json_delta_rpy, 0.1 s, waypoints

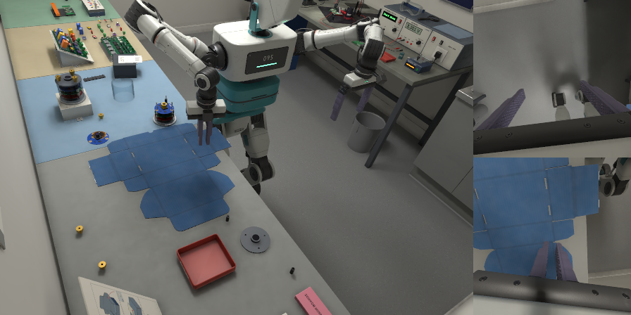R 319 -366 131, 0 0 -100, 28 96 0, 16. L 490 155 235, 0 0 -100, 0 -100 0, 128. Base. Camera 1155 -830 948, -59 44 -68, 51 86 11

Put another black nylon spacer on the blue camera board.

{"right": {"position": {"x": -0.1, "y": -0.5, "z": -0.6}, "rotation": {"roll": -0.5, "pitch": 0.1, "yaw": 0.3}}, "left": {"position": {"x": 0.0, "y": 1.0, "z": -0.1}}, "base": {"forward": 123.8, "left": 0.0, "turn_left": 0.0}}
